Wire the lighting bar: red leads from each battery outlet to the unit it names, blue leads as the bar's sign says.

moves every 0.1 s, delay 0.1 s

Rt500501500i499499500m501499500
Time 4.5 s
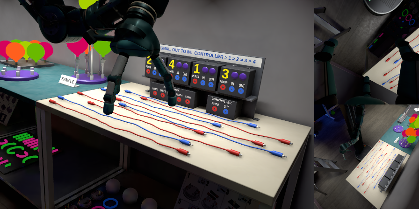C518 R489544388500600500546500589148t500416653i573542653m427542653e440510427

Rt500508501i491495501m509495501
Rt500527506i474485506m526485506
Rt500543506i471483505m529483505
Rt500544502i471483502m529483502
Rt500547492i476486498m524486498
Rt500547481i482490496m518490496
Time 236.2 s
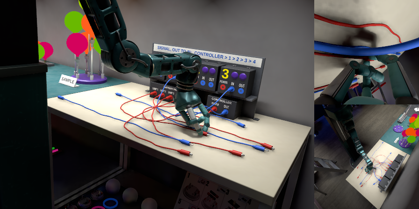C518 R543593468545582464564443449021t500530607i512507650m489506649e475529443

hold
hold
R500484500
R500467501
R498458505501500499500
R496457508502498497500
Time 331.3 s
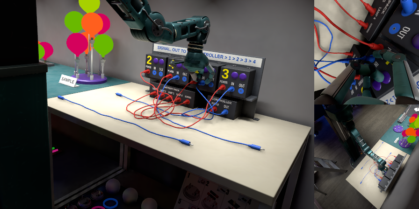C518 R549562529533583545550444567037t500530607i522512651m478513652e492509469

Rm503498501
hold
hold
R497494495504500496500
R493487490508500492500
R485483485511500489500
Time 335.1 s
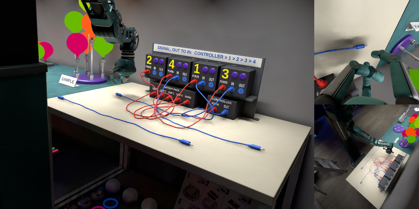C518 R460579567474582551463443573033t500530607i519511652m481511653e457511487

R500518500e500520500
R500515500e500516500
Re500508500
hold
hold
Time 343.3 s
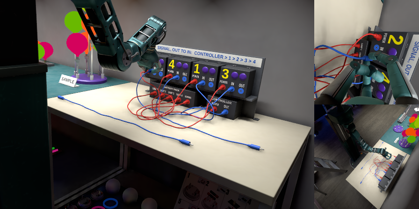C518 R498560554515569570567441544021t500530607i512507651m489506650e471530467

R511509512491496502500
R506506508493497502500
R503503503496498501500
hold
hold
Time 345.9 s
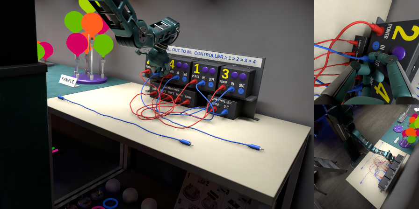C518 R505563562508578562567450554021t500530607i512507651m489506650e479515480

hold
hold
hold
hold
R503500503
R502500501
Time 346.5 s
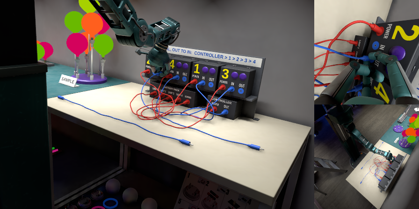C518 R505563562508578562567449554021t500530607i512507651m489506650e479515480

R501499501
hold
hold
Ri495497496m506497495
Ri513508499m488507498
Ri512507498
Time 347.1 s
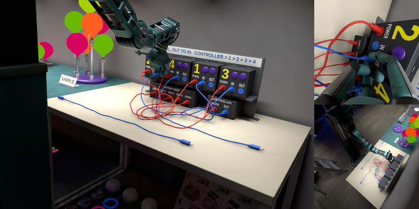C518 R505563562508578563567449554022t500530607i513507650m489506649e479516479

Ri512507497m488507497
Ri512507501m490506501
Ri510506506m489506505
Ri501500505m493504506
R503502501i491495503m498501505
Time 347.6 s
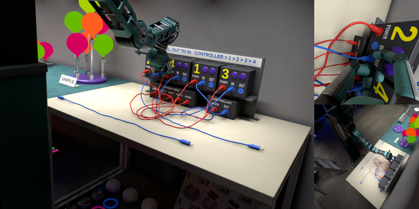C518 R505562562508577563566449554038t500530607i523513649m478513648e479516479

Ri488493502m502499505
Ri488493502m505497504
Ri496497500m504498502
Ri503502498m502499499
R500500500501501500500i512507498m499501496
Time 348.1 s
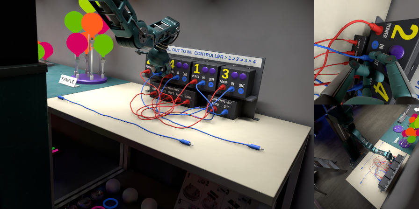C518 R506562562509577563567449554027t500530607i513508653m483510653e479516479

R496491494504502499500i512507498m492505497
R491481486508504497500i511507497m494503496
R488480477512506496500i504502499m498501500
R488485471514508496500i497498502m502499502
R490491464513512498500i494496503m503498504
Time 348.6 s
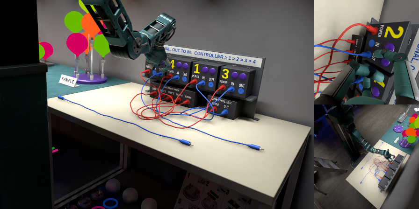C518 R502555556517568571568439541040t500530607i525515649m478513649e471530466

R493496460510515500500
R497501459507516502500i496498501
R502503459505517502500
R509504459504518502500
R516505458503518501500
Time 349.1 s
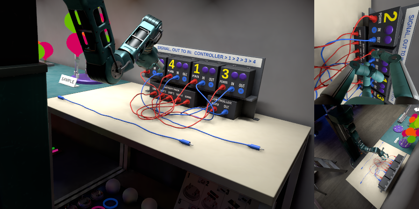C518 R501554535538557573575435511033t500530607i519511652m481511652e460542445

R524507458501517501500
R530507460499516500500
R534507463498516499500
R536507464497516499500
R537508465496516500500
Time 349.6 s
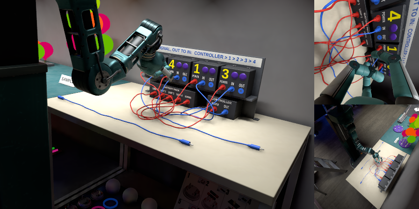C518 R515557513558557558575436488032t500530607i519511652m481511652e456545434

R537508466495516500500
R537507466494516500500
R538506466494516500500
R538507466493516501500
R538507466492516502500
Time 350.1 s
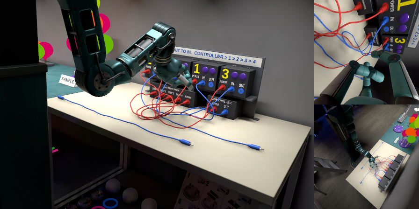C518 R536561493571562534570434473033t500530607i519511652m481511652e461544434

R538506467492515503500
R538506467492515504500
R538507466491515505500
R538506466491515506500
R537505468491515507500
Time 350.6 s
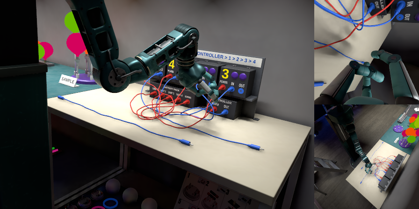C518 R556565473571570503566435464033t500530607i519511652m481511652e475540438

R536506469491514508500
R533508472491513509500
R529510475491512510500
R526517477492510510500
R524524477494507509500
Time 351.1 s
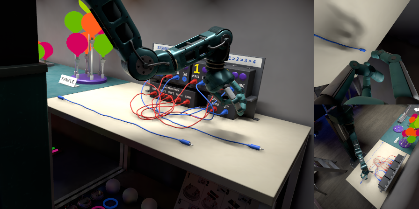C518 R573570457556579476567439458032t500530607i519511652m481511652e494529441

R519529480496504506500
R513531483
R508527488
R505519493
R503509497
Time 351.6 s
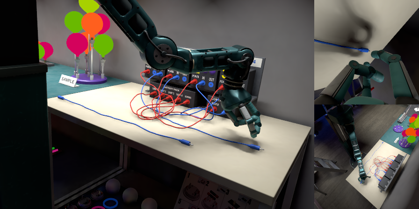C518 R580585448548582469569442457032t500530607i519511652m481511652e501524439

hold
hold
hold
R499508500
R499516501
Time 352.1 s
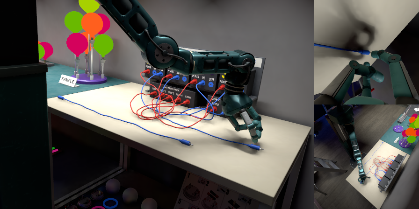C518 R581587447549582469569442457033t500530607i519511652m481511652e502523439

R500517501
R500513500
R500507500
hold
R500500500
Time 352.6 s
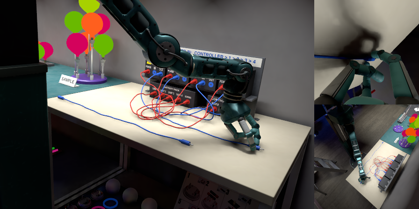C518 R581593447549582469569442457033t500530607i519511652m481511652e503522439

hold
hold
hold
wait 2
Ri491495500m509495500
Ri477487487m523487488
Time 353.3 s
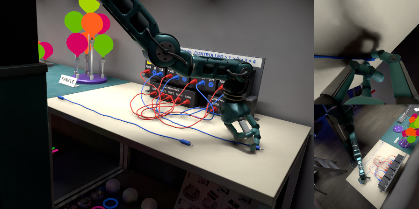C518 R581593447549582469569442457030t500530607i518510653m483510652e503523439

Ri476486486m523487486
R500501500i477487483m523487483
Ri477487483m523487483
Rm523487483
hold
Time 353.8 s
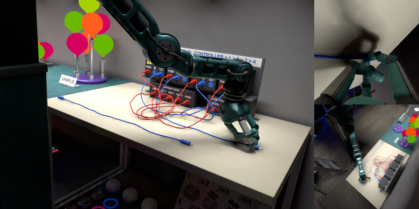C518 R581593447549582469569442457021t500530607i512507650m489506650e503522439

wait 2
R500485500
R499468501
R499459506500499500500
R497460511500496500500
R497470514499490500500
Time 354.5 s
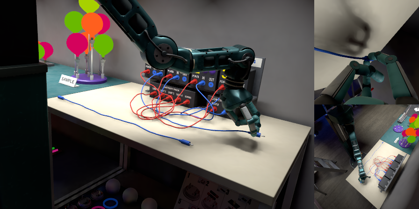C518 R580578450550582471571443459021t500530607i512507650m489506650e501524440

R496482514499485499500
R496488515498483498500
R495490516498482497500
R495491516499482496500
R495492516499482495500
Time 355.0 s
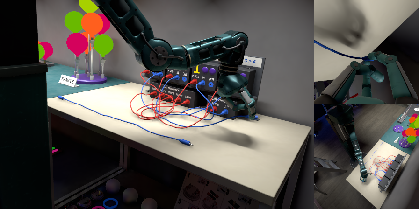C518 R578570458560579486577439483021t500530607i512507650m489506650e497527441

R495492516499482495500
R496492516499482495500
R496493515498483496500
R496493515498483496500
R496492516498482496500
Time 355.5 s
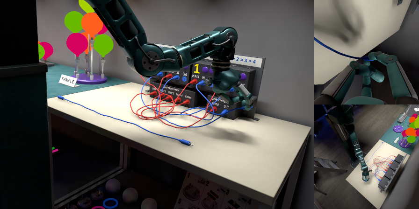C518 R576566467567574505573432510021t500530607i512507650m489506650e492530442

R497492516497482496500
R497492516496482497500
R497492516496482498500
R498491516497482498500
R498491516497483498500
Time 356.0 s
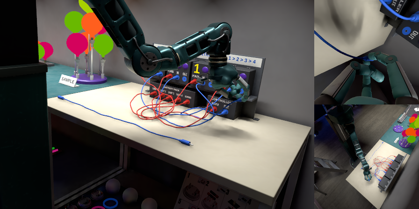C518 R575562476566571523561430537021t500530607i512507650m489506650e491530443

R498491516496483498500
R498492516495482499500
R498493516495482499500
R499494516496482500500
R501496516496482501500
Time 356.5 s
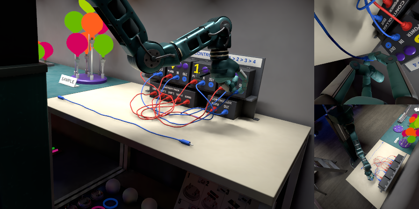C518 R574558485557572538544433560021t500530607i512507650m489506650e493528446

R504499516495484502500
R508504523495491505500
R511510529495498509500
R510512525496501508500
R508510516498501504500
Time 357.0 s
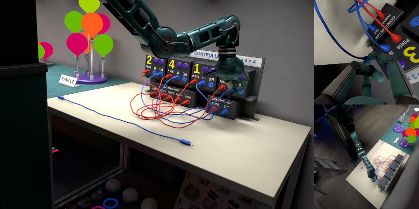C518 R578561497543581540541443571021t500530607i512507650m489506650e503515455

R504506506499501502500
R501502501
hold
R500500500
hold
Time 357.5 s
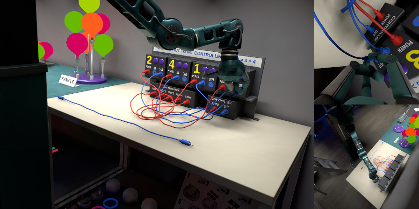C518 R579563499542582539543444571021t500530607i512507650m489506650e505512457

hold
hold
hold
R501498502
R503498504
R504499505
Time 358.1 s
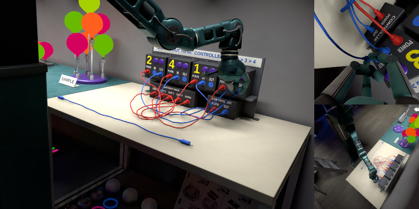C518 R579562500542582539543444571021t500530607i512507650m489506650e506511457

R503500505
R502500504
R502499503
R502499503
R502500503
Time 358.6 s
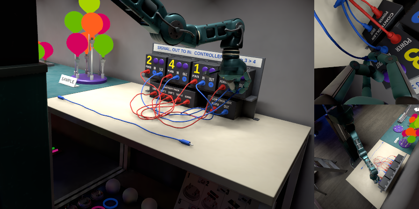C518 R581562502542582539543444571021t500530607i512507650m489506650e507508459

hold
R501499502500500500500
hold
hold
R502500503
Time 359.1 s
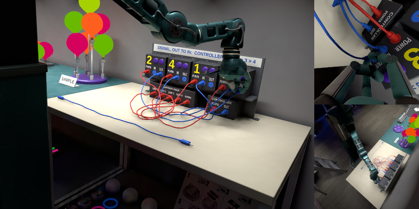C518 R581562502542582538543445571021t500530607i512507650m489506650e508507459

R503500505
R504500506
R505500508
R505500508
R505499508
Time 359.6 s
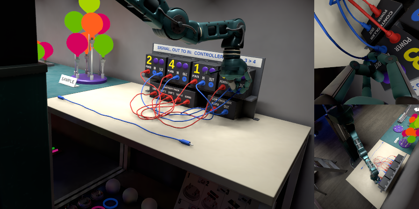C518 R582563503542583538543445572021t500530607i511507650m489506650e509504461

R506499509
R507499510
R507499511
R507499511
hold
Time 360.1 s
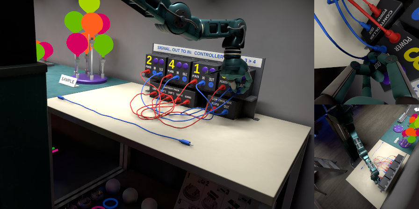C518 R582563504541583537544446572021t500530607i511507650m489506650e511500462

hold
hold
R506498509
R505498507
R501499502
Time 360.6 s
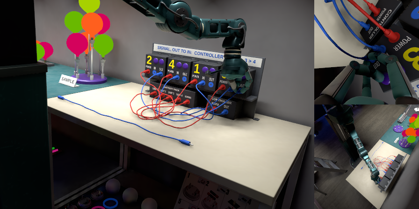C518 R583563504542583538543446572021t500530607i512507650m489506650e511501462

R500499501
hold
hold
Ri494497495m506497495
Ri512507498m488507498
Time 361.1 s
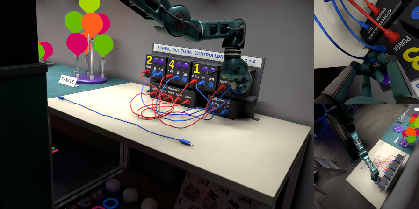C518 R583563504542582538543445572021t500530607i512507650m489507650e510503461

hold
Ri512507497m488507497
Ri505503502m495503502
Ri499499505m501499504
Ri488493502m504498504
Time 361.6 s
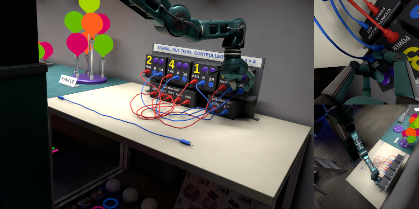C518 R583562505542582539543444571038t500530607i522513649m477513649e510503461

Ri488493502
Ri492495502
Ri502501502m501499501
Ri508505501
Ri513507499
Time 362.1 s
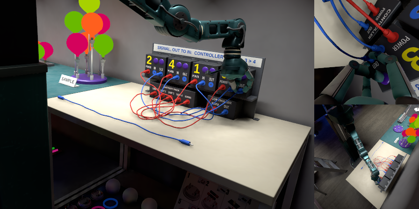C518 R583562505542582538543445571030t500530607i516509653m481511652e510503461

Ri506504500
Ri502501500
R499496501i499499501e500496500
R499490500i497498501e500490500
R500486500e500486500
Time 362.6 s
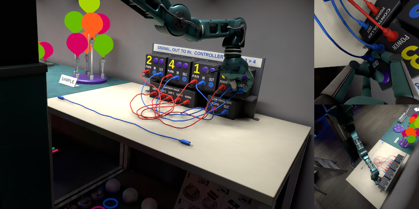C518 R583560505542582538543445571033t500530607i520512652m481511652e510501461

R500489499i499499500e500488500
Re500495500
hold
hold
hold
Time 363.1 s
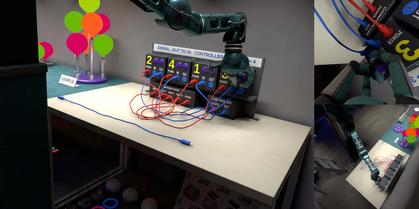C518 R583558504542582538543445571032t500530607i519511653m481511652e510498461

hold
R494494493501500498500
R487489485502500496500
R481490480503501495500
R479493481505504492500
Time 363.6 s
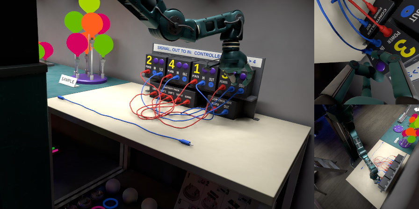C518 R579554500546579540540441570032t500530607i519511653m481511652e503510456

R476497483507509490500
R473500485509512491500
R474501487510514493500
R479502490510515494500
R482503492510516496500
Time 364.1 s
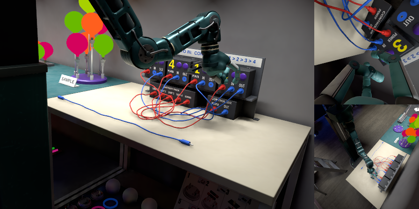C518 R566553492566564538544425550032t500530607i519511653m481511652e484528447

R483504491510516497500
R483505489510516498500
R482505487510516499500
R481505486510517501500
R481506485510517502500
